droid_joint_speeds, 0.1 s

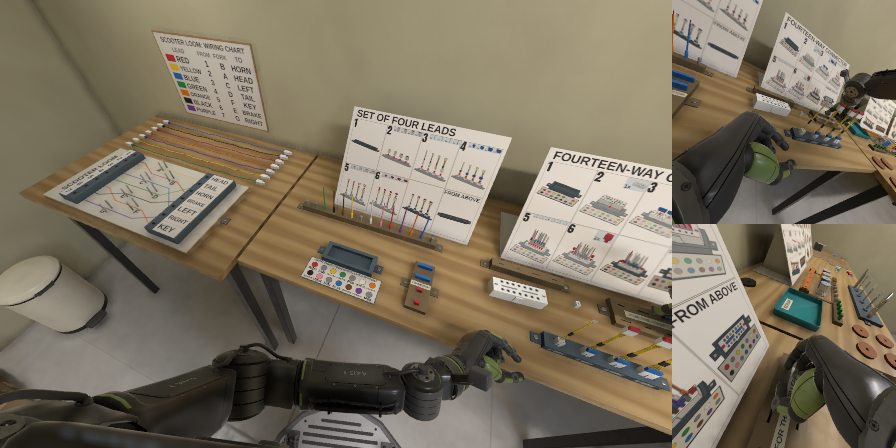R joints 51 72 -81 60 43 -54 129, 420 -730 824, 32 -13 -94, -29 -96 3, 11, tips 17 29 106, 18 65 108, 6 44 74, -10 40 66, -22 39 60. L joints 25 -5 -87 84 -30 -32 134, 270 -324 856, -16 -91 -38, -98 17 -1, 7, tips 15 -31 124, 15 -62 126, 7 -44 74, -10 -41 66, -21 -39 60. Torso joints 460. Base. Head 6 49. Camera 99 4 1426, 66 7 -75, 10 -99 0

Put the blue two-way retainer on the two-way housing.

[-0.03, 0.01, 0.01, 0.01, 0.04, 0.08, -0.02, 0.89, 0.000, 0.000, 0.000, 0.000, 0.000, 0.000, 0.000, 0.000, 0.000, 0.000, 0.000, 0.000, 0.000, 0.000, 0.000, 0.00, 0.00, 0.00, 0.00, 0.00, 0.00, 0.00, 0.93, 0.000, 0.000, 0.000, 0.000, 0.000, 0.000, 0.000, 0.000, 0.000, 0.000, 0.000, 0.000, 0.000, 0.000, 0.000, 0.000, 0.000, 0.000, 0.00, 0.00, 0.00]
